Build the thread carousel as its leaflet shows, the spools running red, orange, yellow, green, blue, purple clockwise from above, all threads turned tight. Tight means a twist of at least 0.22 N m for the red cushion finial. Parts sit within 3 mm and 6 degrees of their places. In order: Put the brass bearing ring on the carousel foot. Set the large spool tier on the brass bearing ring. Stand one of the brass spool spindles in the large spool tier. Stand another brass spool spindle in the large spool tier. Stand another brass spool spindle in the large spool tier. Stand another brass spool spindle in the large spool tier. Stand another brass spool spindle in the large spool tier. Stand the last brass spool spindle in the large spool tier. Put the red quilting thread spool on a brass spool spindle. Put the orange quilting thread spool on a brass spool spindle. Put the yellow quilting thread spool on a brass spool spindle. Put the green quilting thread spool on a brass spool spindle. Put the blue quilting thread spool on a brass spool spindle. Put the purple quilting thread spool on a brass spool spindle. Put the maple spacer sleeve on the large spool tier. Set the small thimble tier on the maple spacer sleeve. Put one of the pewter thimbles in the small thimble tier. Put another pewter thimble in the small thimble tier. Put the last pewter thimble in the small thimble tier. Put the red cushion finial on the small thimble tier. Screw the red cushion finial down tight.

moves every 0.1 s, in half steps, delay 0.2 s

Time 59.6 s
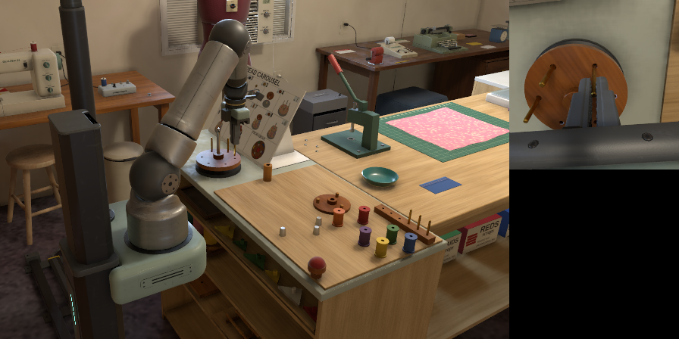C526 R485672657500600500552500415005e483569578

R500518500
R500514500
R500510500
hold
hold
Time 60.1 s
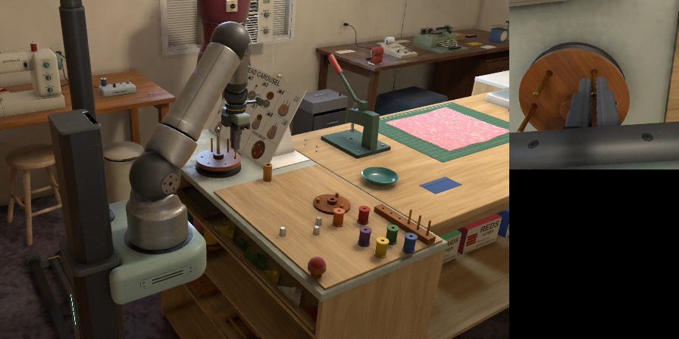C526 R486676657500600500552500415005e484570579

hold
R500500500500500500512
hold
hold
hold
R500488500
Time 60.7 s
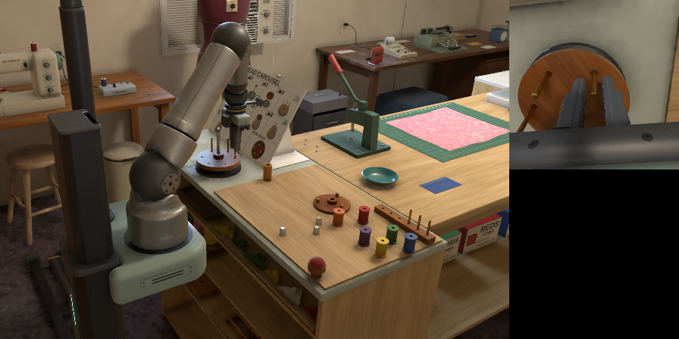C526 R486676657500600500552500415017e484570579

R500466500
R506452494
R519454486
R539466471500500500503
R563482453
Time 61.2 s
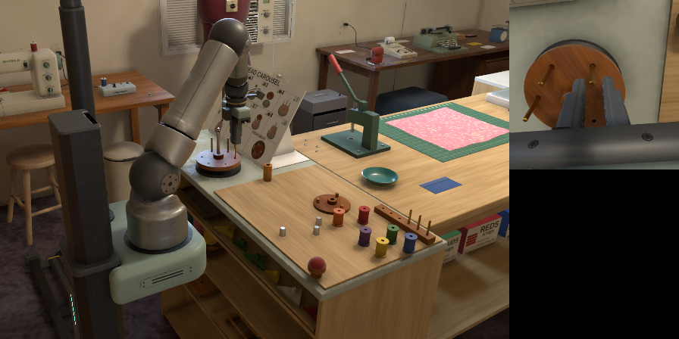C526 R487669656500600500552500415017e483568577

R580492438
R585498434
R585500434e531492454
R588502434
R588502434
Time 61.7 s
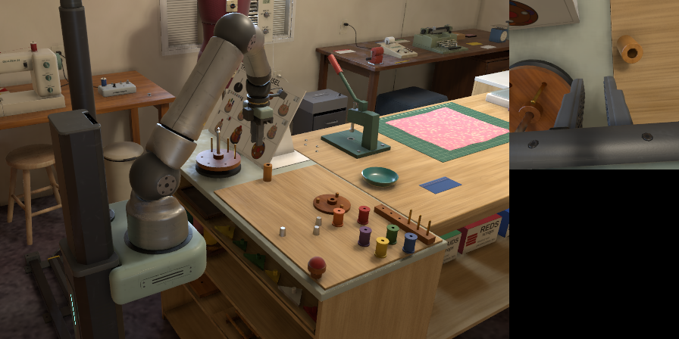C526 R508665640500600500552500415020e489562563

R587502436
R587502436
R587502436
R585502434
R588502434e531512461
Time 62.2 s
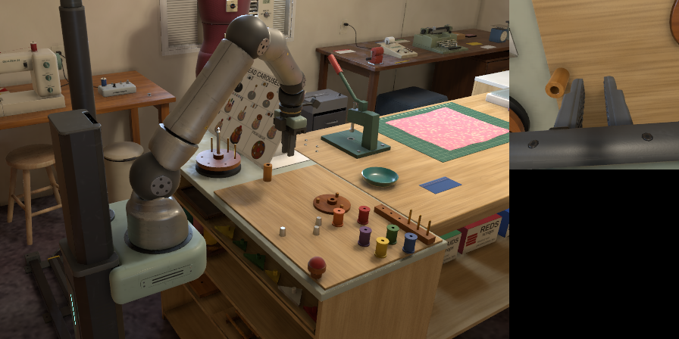C526 R530665623500600500552500415020e494561554

R588502434
R588502434
R585502434
R585502434
R587502436
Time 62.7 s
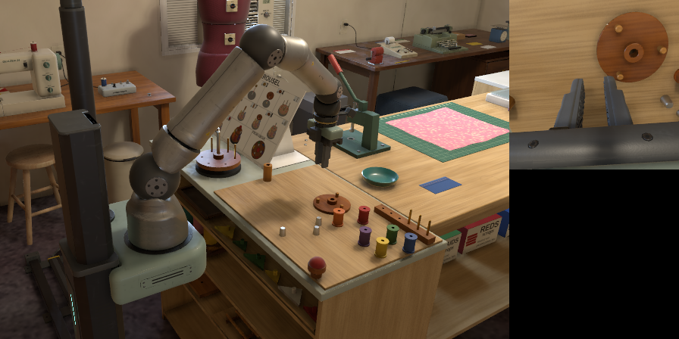C526 R554666605500600500552500415020e503565544

R587502436
R587502436
R585502434e539534471
R585502434e539538471
R588504434e540544476
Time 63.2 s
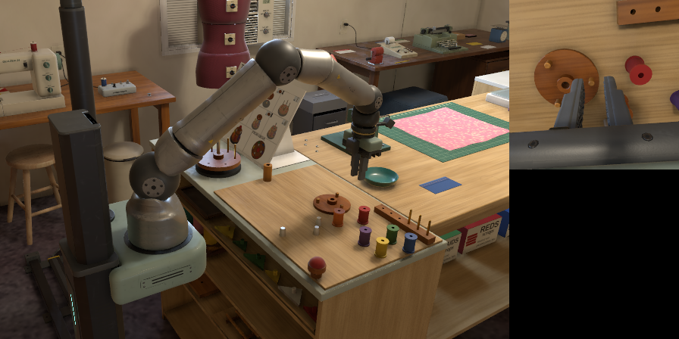C526 R580666585500600500552500415020e514573534

R586506437
R582508439
R573512445
R559516455
R540520469
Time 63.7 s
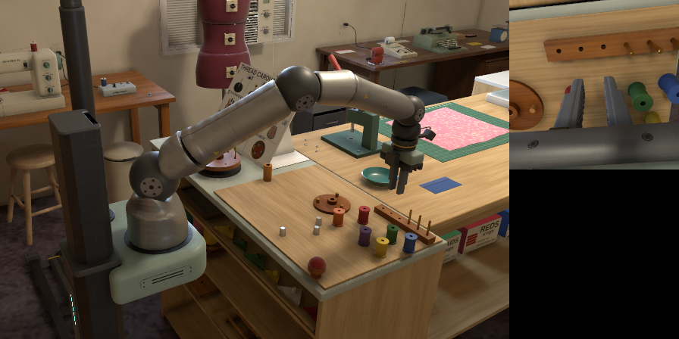C526 R601668570500600500552500415020e522584530

R523522484
R509518494
R503510499
R500506500
hold
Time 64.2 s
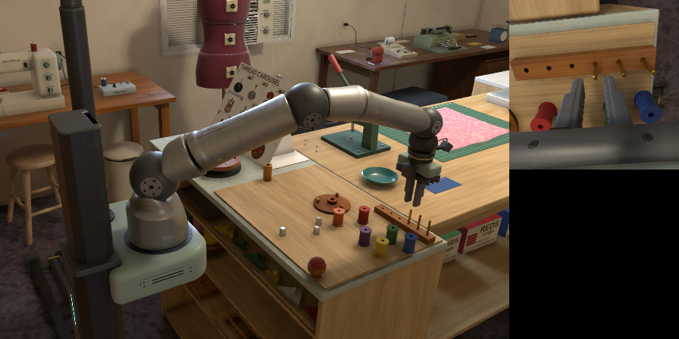C526 R609673564500600500552500415020e528593529

hold
hold
R501518498
R501536498
R501540498
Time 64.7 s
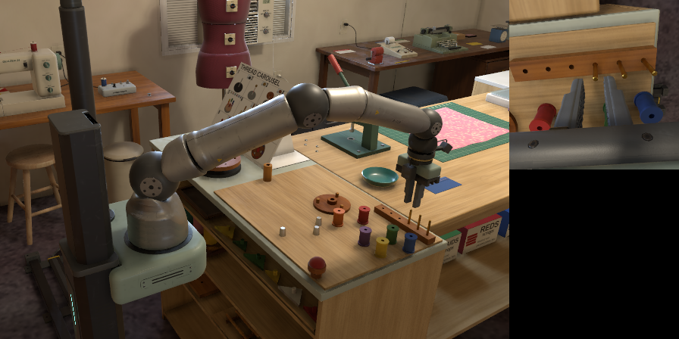C526 R609673564500600500552500415020e528593529

R500530500
R500516500
R500508500
R500504500
hold
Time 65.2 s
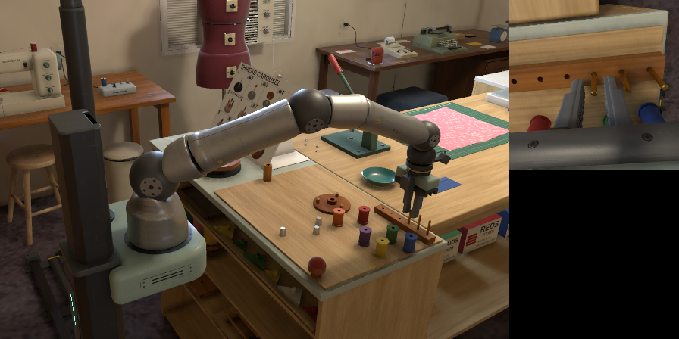C526 R609681563500600500552500415020e529596529

R500500500500500500480
hold
hold
hold
hold
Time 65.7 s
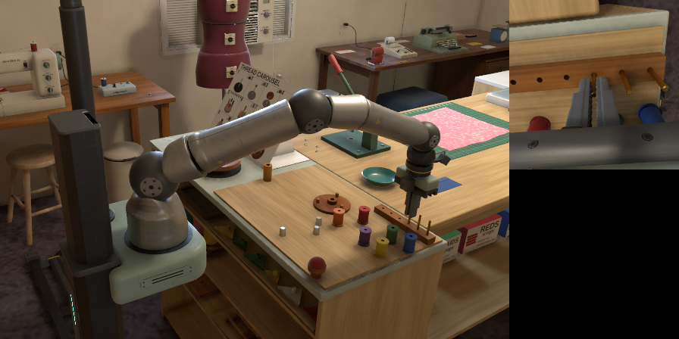C526 R609682563500600500552500415005e529596529

hold
R500476500
R497450501
R489438505
R478444512
R447458525e470446492
R419472537
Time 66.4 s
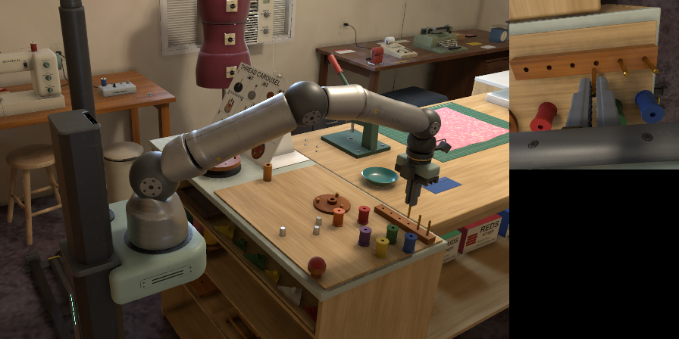C526 R608671564500600500552500415005e527592529

R405484544
R400492548
R400496548
R400496548
R400498548
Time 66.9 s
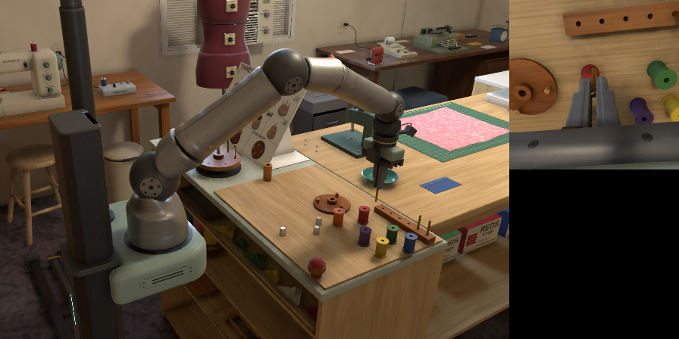C526 R584666575501600500552500415005e515574529

R401496547
R400496548e458464513
R402496549
R403496550
R402496552
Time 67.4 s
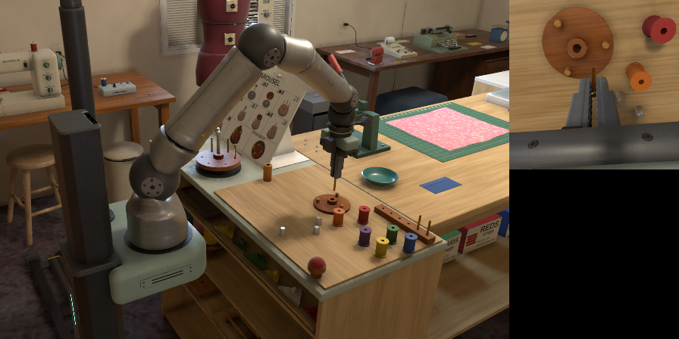C526 R554665590501600500552500415005e499560534

R403498555
R404498556
R406496557
R408496558
R408498561
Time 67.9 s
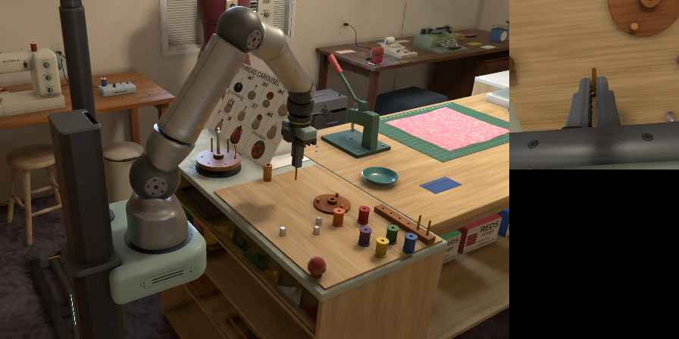C526 R530664603501600500552500415005e490555540

R409496564e480498530
R410496565e484502530
R412498566
R411498568
R412496566
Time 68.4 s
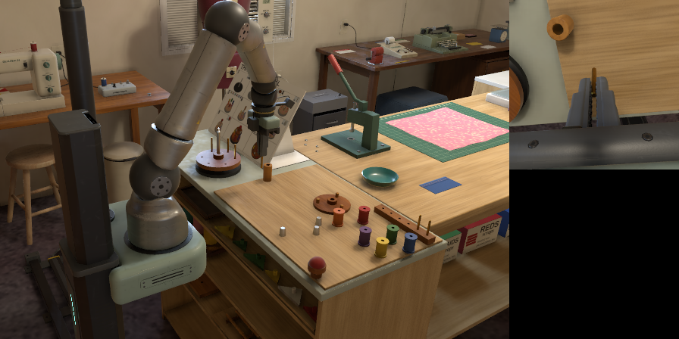C526 R505664621500600500552500415005e483553548

R414496567
R414498570
R414498570
R414500567
R415504566e488526557
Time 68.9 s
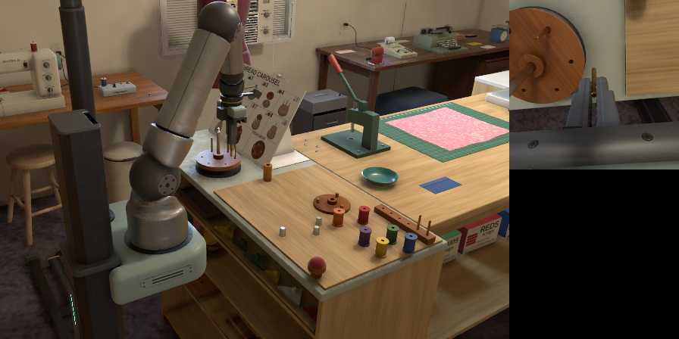C526 R481663639500600500552500415005e478556561

R419510563
R435518553
R453526538
R473528523
R489524509
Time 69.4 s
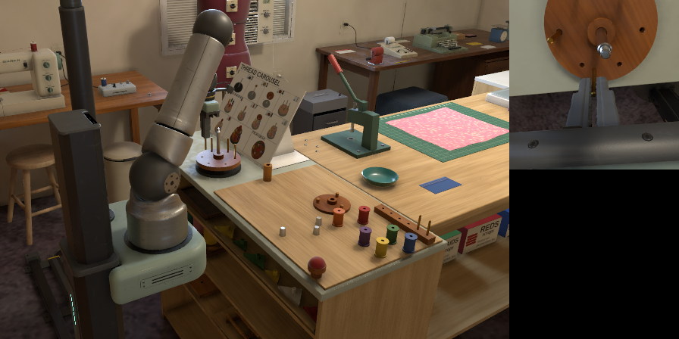C526 R459666657500600500552500415005e473564579

R496516502
R500510500
hold
hold
hold
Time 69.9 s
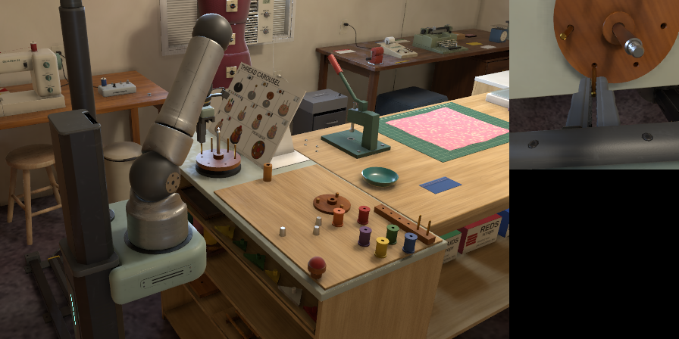C526 R457671658500600500552500415005e473566581

R500508500
R501516498
R501522498
R500520500
R500516500
R500510500
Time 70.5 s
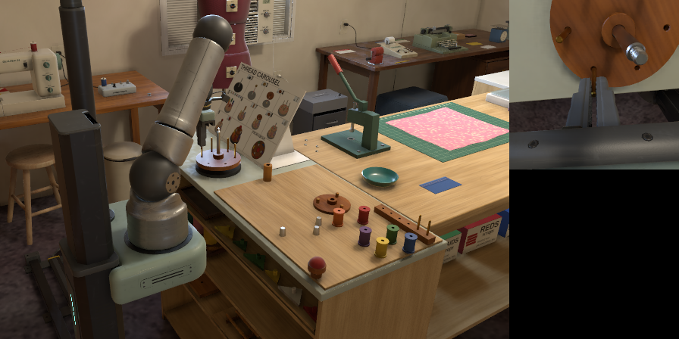C526 R458674658500600500552500415005e473567582

R500504500
hold
hold
hold
R500500500500500500512
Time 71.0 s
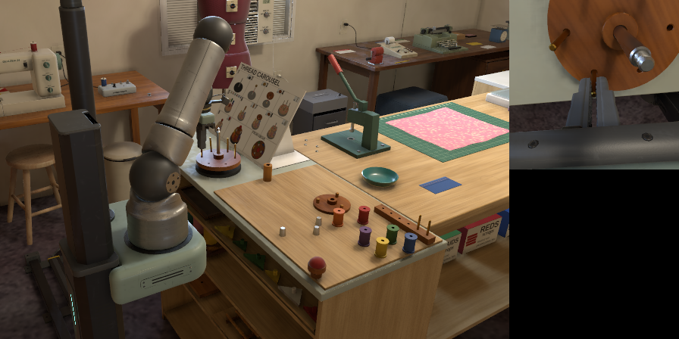C526 R458676658500600500552500415005e473568583

hold
hold
hold
R500490500
R500468500
R506454494
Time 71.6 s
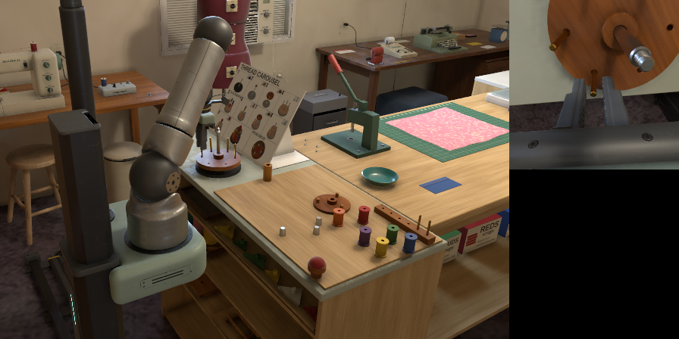C526 R458676658500600500552500415017e473568583

R515456486
R531466468500500500503
R553478446
R569488430e524470439
R575498425
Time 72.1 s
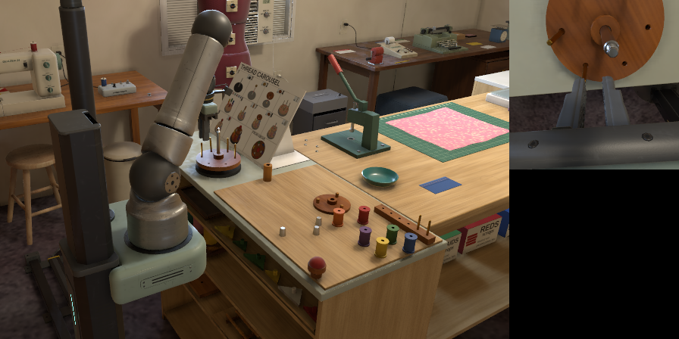C526 R461666654500600500552500415020e473562576

R576502423
R576502423
R576500423
R576500423
R576500423
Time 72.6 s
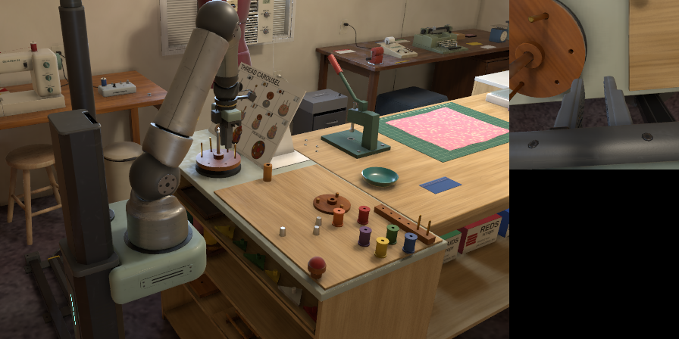C526 R481665634500600501552500415020e477554559

R576502426
R578502427
R580502428e516498458
R583500431
R585502432
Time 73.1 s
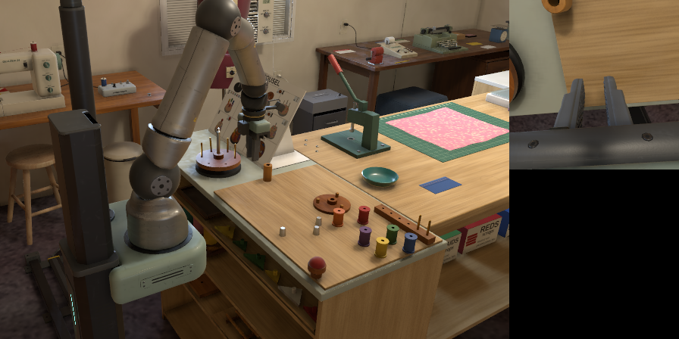C526 R505665611500600501552500415020e480550543

R586502437
R586502440
R590500442
R591502443
R595502446
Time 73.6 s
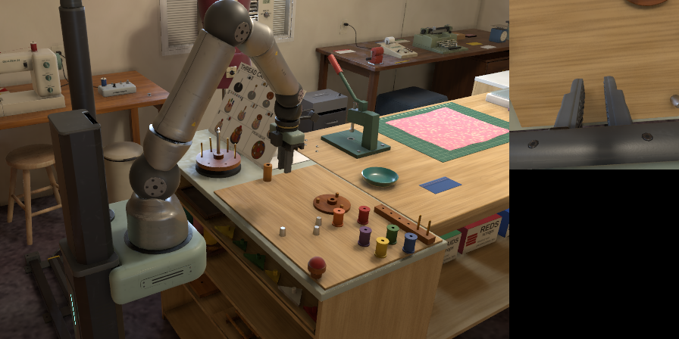C526 R526666595500600501552501415020e484551536

R597502450
R596500454e550530476
R598502455
R600502456
R599502461
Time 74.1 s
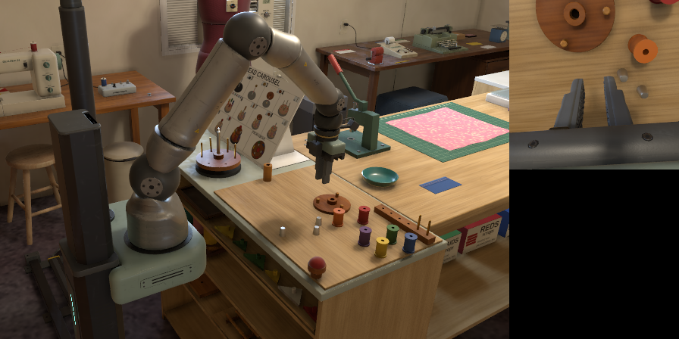C526 R552666581500600500552500415020e496557530

R599502463
R601502462
R601502462
R601502462
R598504462
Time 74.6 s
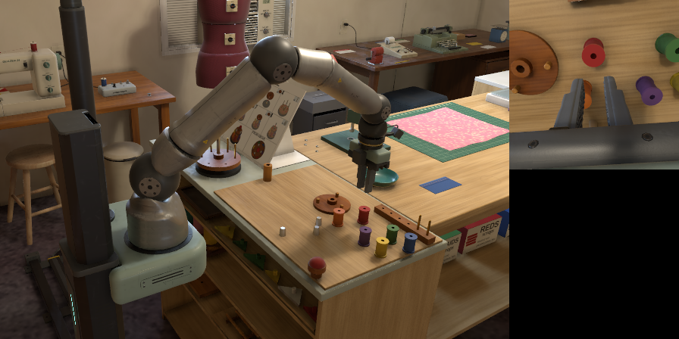C526 R579666569500600500552500415020e510569526

R595508463
R586512469
R570516475
R547520484
R526520491
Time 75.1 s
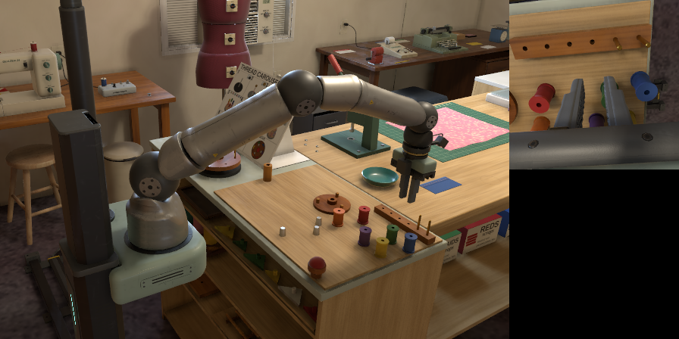C526 R608668558500600500552501415020e527590527

R513518495
R506512499
R502506501
R500502500
hold
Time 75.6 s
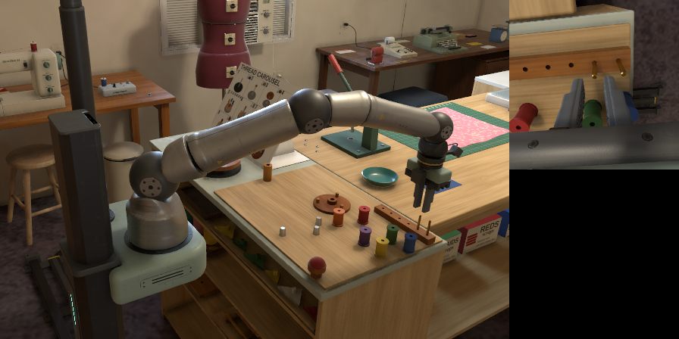C526 R613673557500600500552500415020e529596528

hold
hold
R500520500
R502538501e509520494
R502540501
R501528498
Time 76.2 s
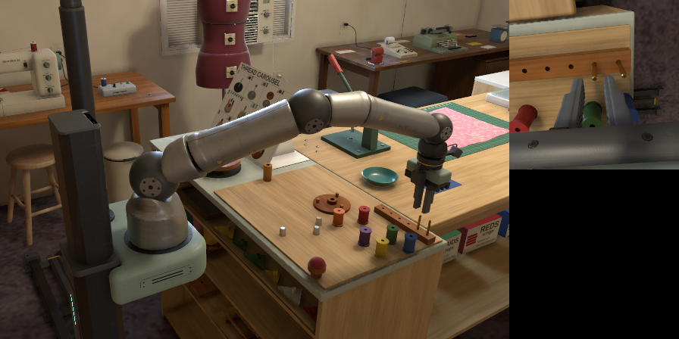C526 R613674557500600500552500415020e529596527

R500516500
R500510500
R500506500
R500502500
hold
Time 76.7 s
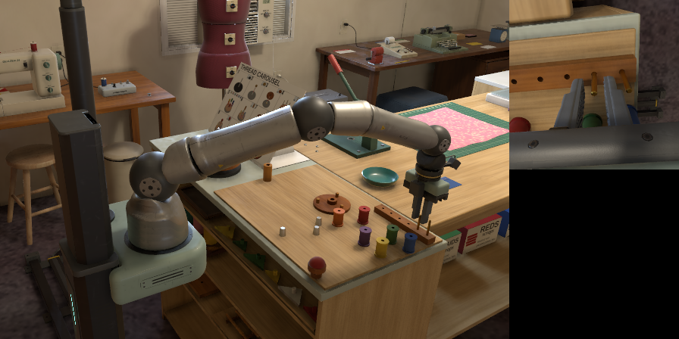C526 R613682557500600500552500415020e531599527

R500500500500500500480
hold
hold
hold
hold
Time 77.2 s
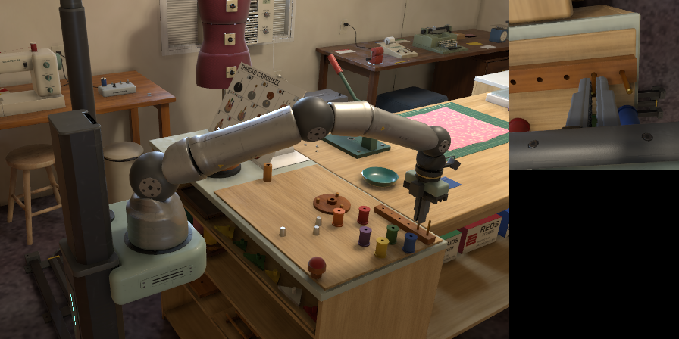C526 R613682556500600500552500415005e531600527

hold
R500476500
R499452502
R492440504
R482444512
R457458529
R430472547
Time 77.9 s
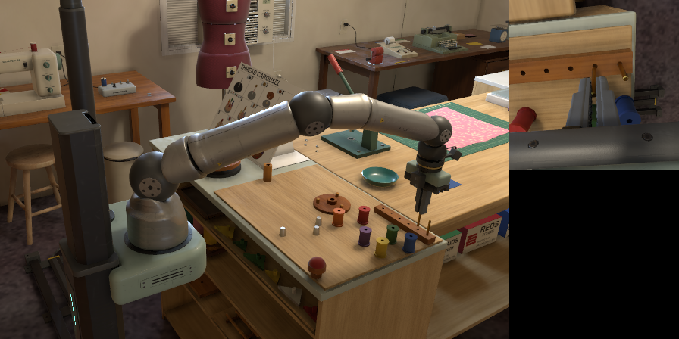C526 R613673557501600500552500415005e529596527

R415486554
R410494558
R410498558e460446509
R410498558e462454510
R409498559e463458516
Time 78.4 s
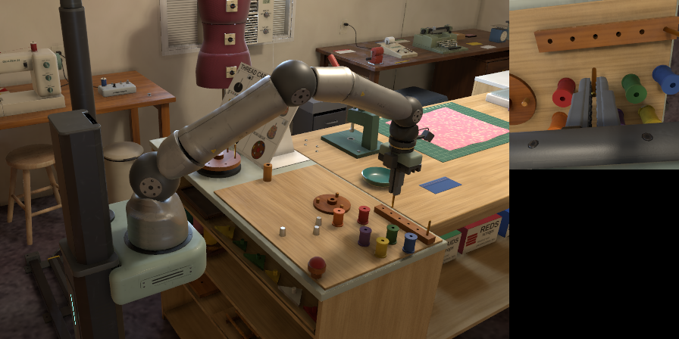C526 R592667571501600500552500415005e516575529

R411498561
R412498559
R410500558
R410500558
R410498558
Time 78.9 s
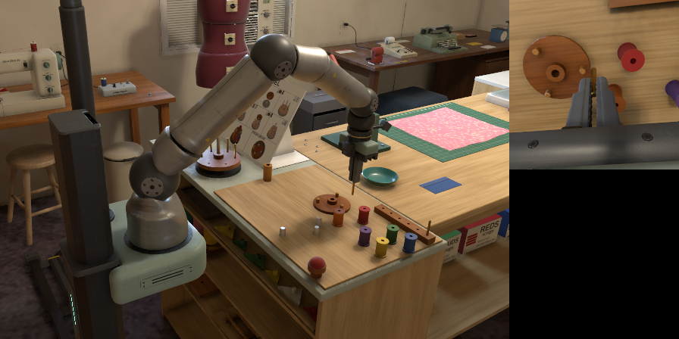C526 R570666585501600500552500415005e507566533

R410498558
R410498558
R412500559
R411500561e476490525
R411498561
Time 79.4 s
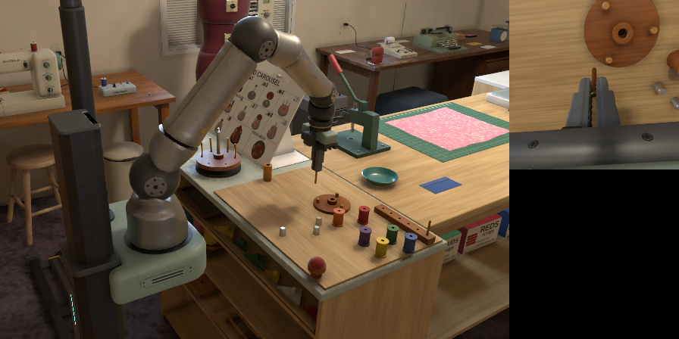C526 R545666601501600500552500415005e497559541

R410498558
R410500558
R410500558
R410498558
R410498558
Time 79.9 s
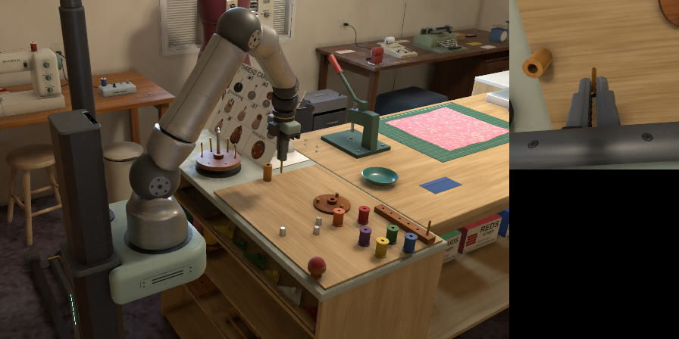C526 R520666617501600500552500415005e489556549

R410500558
R412502559
R414504556
R421506553e489512538
R434508545
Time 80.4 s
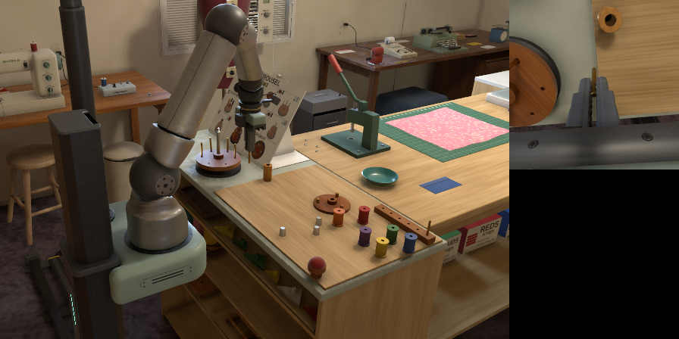C526 R495666633500600500552500415005e482557560

R449512533
R465514523
R482516512
R494512506
R497506501
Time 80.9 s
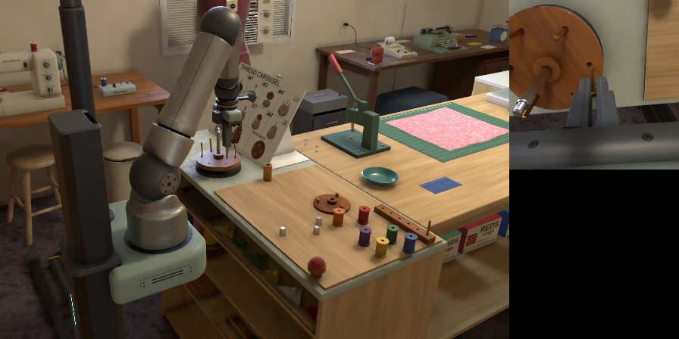C526 R479669644500600500552500415005e479560569

R500504500
hold
hold
hold
R501508498
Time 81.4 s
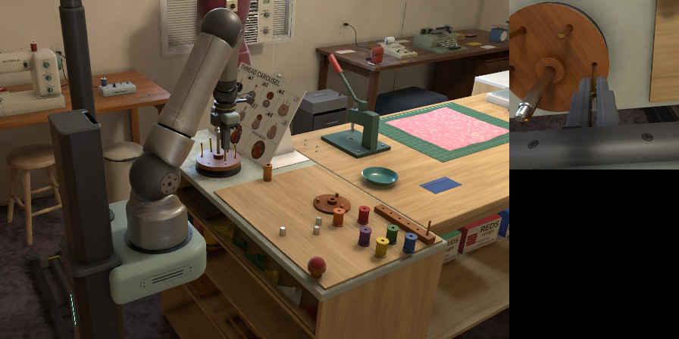C526 R478671645500600500552500415005e479561570

R503516499
R502520501
R499520502
R498516499
R500510500
hold
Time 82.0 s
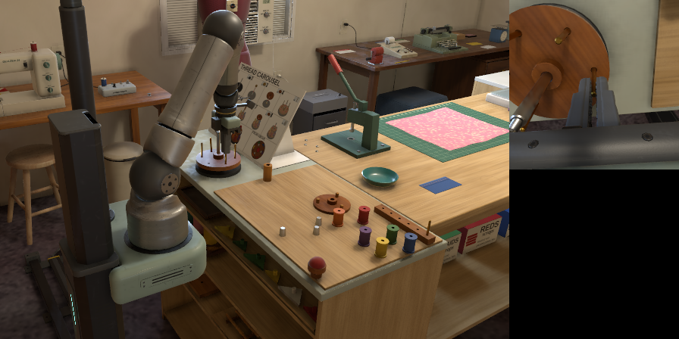C526 R478675645500600500552500415005e480562572

hold
hold
hold
hold
R500500500500500500512
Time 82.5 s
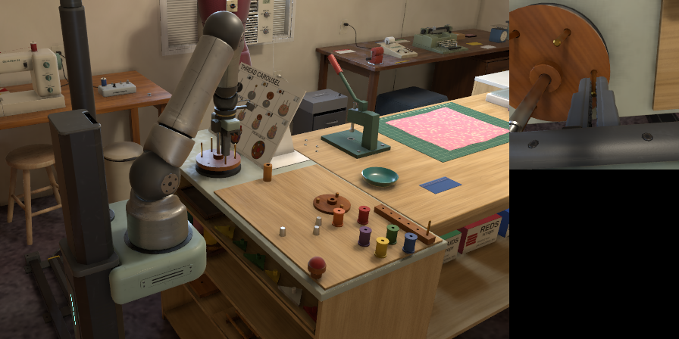C526 R478676645500600500552500415005e480563572

hold
hold
hold
R500498500
R500480500
R501458498
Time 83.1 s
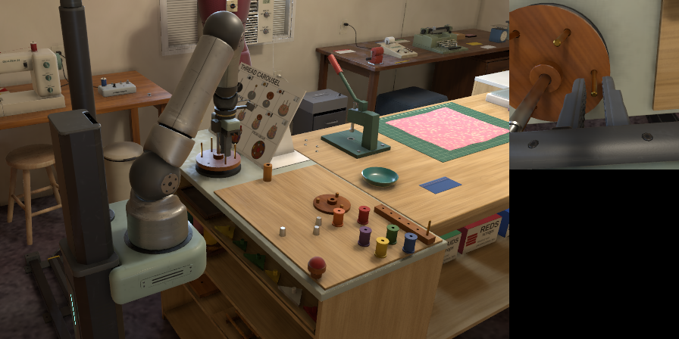C526 R478676645500600500552500415017e480563572

R511452491
R527458482500500500503
R553472464
R574486448
R588494441
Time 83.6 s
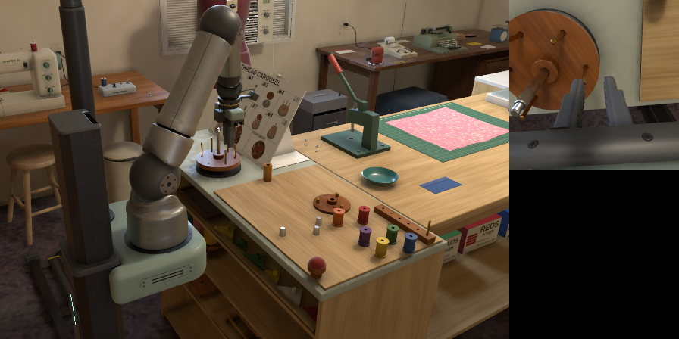C526 R482666642500600501552500415020e479559567

R590500438e529496454
R590502438
R590502438
R590502438
R590502438
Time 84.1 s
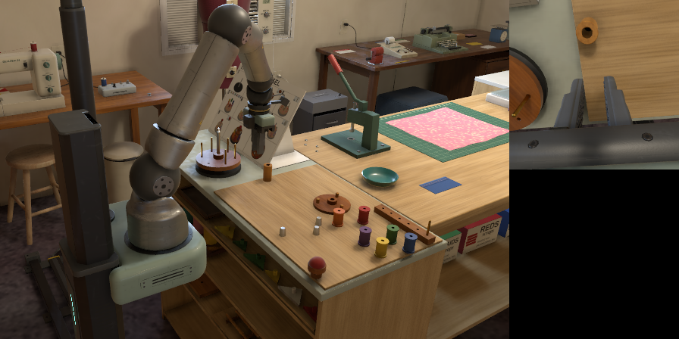C526 R509665624500600501552500415020e485556552

R592502439
R590502438
R590502438
R590500438
R590502438e537516467
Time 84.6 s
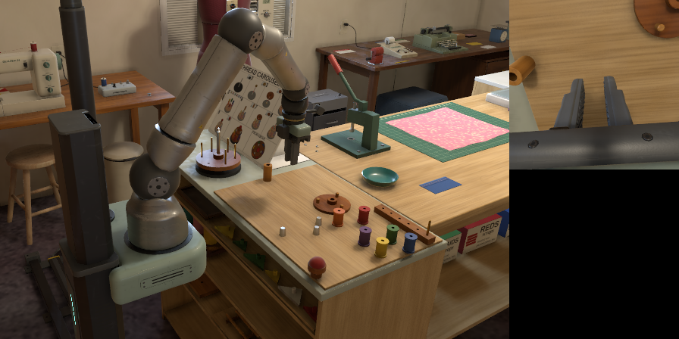C526 R531665608500600500552500415020e491556545

R590502438
R593502437
R590502438
R590502438
R590502438
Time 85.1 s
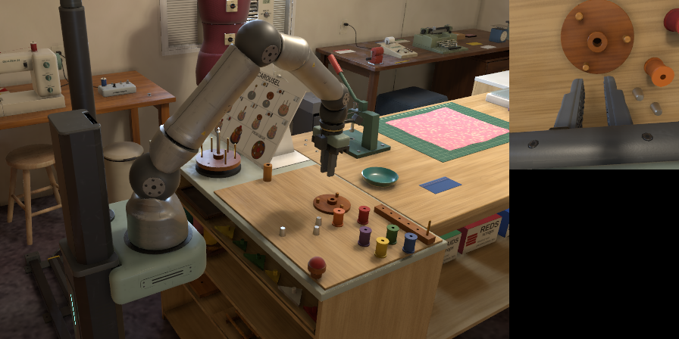C526 R557666591500600500552500415020e500561536

R590502438
R592502439e544540474
R589502439e544544474
R590502438e543546479
R590502438e543550483
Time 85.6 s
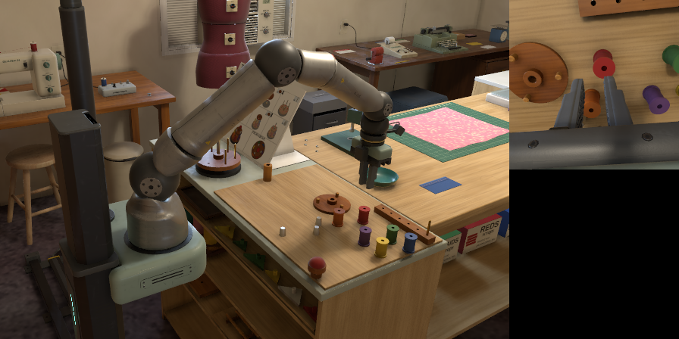C526 R582666574500600500552500415020e511570529

R589502439e545556487
R589506439
R585510442
R571516452
R553518464
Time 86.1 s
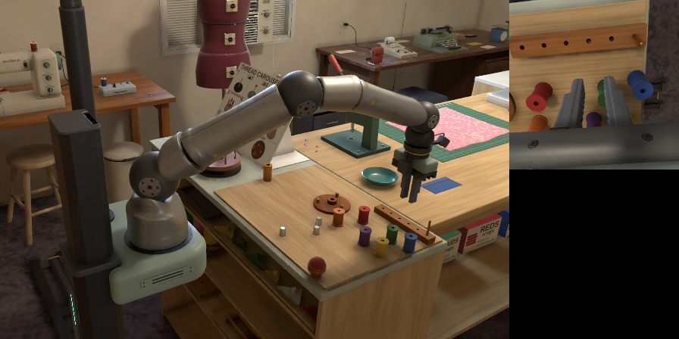C526 R606667557500600501552501415020e523585525

R535520477
R518520488
R508516496
R503510499
R500504500
